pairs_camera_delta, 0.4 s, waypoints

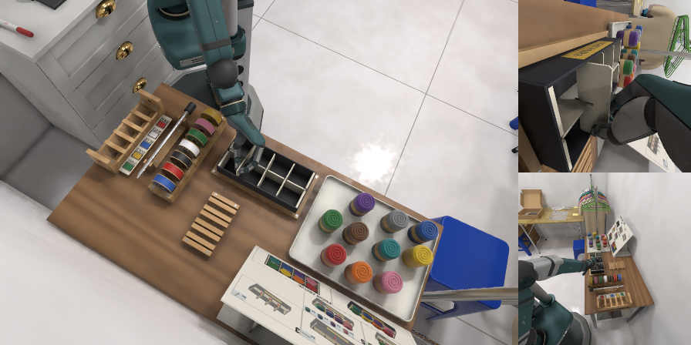R -47 -15 834, -33 88 34, 92 37 -8, 0, tips 16 40 124, 21 53 125, 4 52 125. Base. Camera 1632, 7 -38 -92

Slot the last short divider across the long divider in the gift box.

position x=+1 y=+2 z=+6 thumb thumb_x=-3 thumb_y=+15 thumb_z=-6 index index_x=-1 index_y=-10 index_z=-4 middle middle_x=+1 middle_y=-6 middle_z=-3 | base forward=+0 left=+0 turn_left=+0.0
